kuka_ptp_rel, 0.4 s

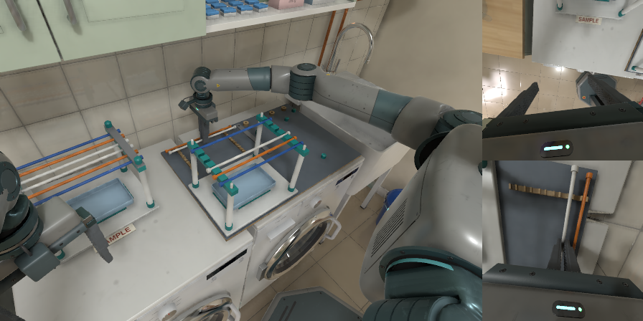R joints 83 19 -91 51 -94 83 -39, 789 -192 44, 1 -1 -100, 95 -31 1, 7. L joints 114 67 -101 107 -78 98 -140, 533 435 264, 0 0 -100, 0 -100 0, 128. Torso joints 732. Base. Camera 232 421 736, 37 -61 -70, -81 -58 7

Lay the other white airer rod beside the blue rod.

R: PTP_REL {A1 5.27, A2 7.80, A3 -0.76, A4 26.19, A5 -4.99, A6 1.52, A7 18.63}
R: GRIP(6.9)
L: PTP_REL {A1 -0.07, A2 0.01, A3 -0.03, A4 -0.06, A5 -0.04, A6 -0.06, A7 -0.08}
